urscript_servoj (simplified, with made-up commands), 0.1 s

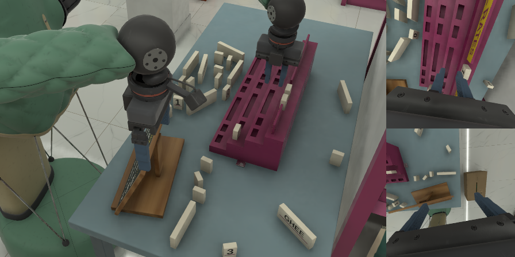R joints -15 126 31 112 -54 87 -144, 618 -407 307, 0 0 -100, 0 -100 0, 110. L joints 128 19 -127 91 -53 71 135, 815 17 161, 1 0 -100, 99 -15 0, 27. Torso joints 499. Base. Camera 813 -919 877, -16 69 -70, 97 24 0
right: servoj([-0.2545, 2.1933, 0.5373, 1.9606, -0.9413, 1.5239, -2.5159])
right: rq_move(0)
left: servoj([2.2401, 0.3272, -2.2183, 1.5828, -0.9173, 1.2345, 2.3549])
left: rq_move(193)
set_torso([0.499])
set_base([0.000, 0.000, 0.0000])

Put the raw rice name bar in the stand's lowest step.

right: servoj([-0.2557, 2.1930, 0.5369, 1.9579, -0.9416, 1.5247, -2.5184])
left: servoj([2.2519, 0.4378, -2.2213, 1.7164, -0.9807, 1.2144, 2.3756])
left: rq_move(188)
set_base([0.000, 0.000, -0.0004])
